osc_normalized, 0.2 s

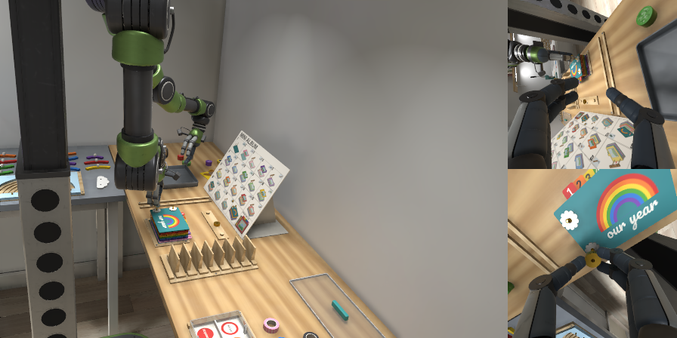R 225 188 888, 0 0 -100, -50 -86 0, 14, tips 0 -17 145, 12 15 147, -12 13 146. L 400 434 950, -52 -69 -50, 24 45 -86, 40, tips 0 29 146, 12 -28 147, -12 -28 147. Base. Camera -83 -1160 1629, 41 82 -39, 91 -40 12

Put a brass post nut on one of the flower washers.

[0.001, -0.004, -0.034, -0.001, -0.011, 0.002, 1.00, 0.000, 0.000, 0.000, 0.000, 0.000, 0.000, 0.000, 0.000, 0.000, 0.000, 0.000, 0.000, 0.000, 0.000, 0.000, 0.36, 0.000, 0.000, 0.000, 0.000, 0.000, 0.000, 0.000, 0.000, 0.000, 0.000, 0.000, 0.000]
